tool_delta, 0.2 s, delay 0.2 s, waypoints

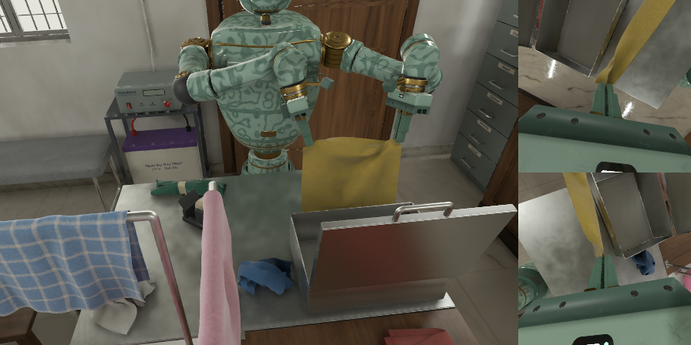R 114 489 802, 28 92 -27, -8 -26 -96, 2. L 353 488 808, -12 96 -25, -32 20 93, 2. Base. Camera 769, -2 59 81, 100 3 0

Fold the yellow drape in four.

R538506519500500500501 L465476502500500500501 B500500500
